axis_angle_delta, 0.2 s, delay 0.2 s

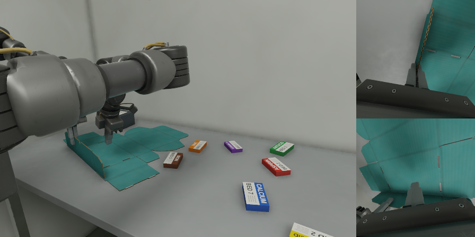R 541 -14 77, 15 33 -93, -36 -86 -36, 0. L 523 147 58, 1 0 -100, 91 -40 1, 2. Base. Camera -77 -608 403, 86 42 -29, 43 -90 -4

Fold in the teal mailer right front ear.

right position: -7.8 -4.1 3.7; rotation: -0.89 0.43 -0.14 12.7; gripper: 0.1
left position: 0.0 0.1 -0.2; rotation: 0.35 0.83 0.44 0.3; gripper: 0.0
base: 0.0 0.0 0.0
